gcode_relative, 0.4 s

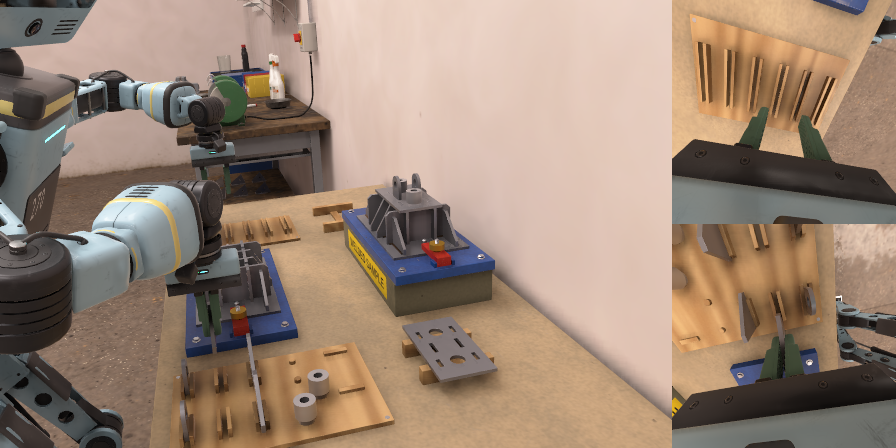R 380 -283 85, -1 0 -100, -100 1 1, 5. L 426 381 130, 0 -1 -100, -100 -1 0, 43. Base. Camera 411 -1134 536, 20 92 -33, 97 -24 -7

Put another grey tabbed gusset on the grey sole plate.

T1 G91 G1 X-4.8 Y107.6 Z-4.1 A0.0 B0.0 C0.0 S0.4
